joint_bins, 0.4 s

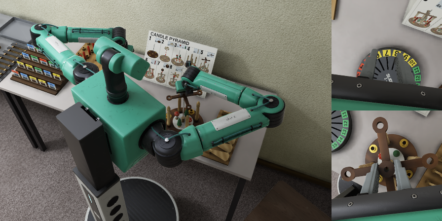R joints 99 28 -99 127 -103 63 45, 444 20 266, 20 35 -92, 85 -53 -1, 27. L joints 89 91 -97 129 73 -79 71, 427 460 205, 19 10 -98, 51 -86 0, 33. Torso joints 678. Base. Camera -389 -718 1473, 44 46 -77, 72 -70 -1

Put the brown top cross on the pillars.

123 128 124 128 120 126 130 40 128 128 128 128 128 128 128 75 128 128 128 128
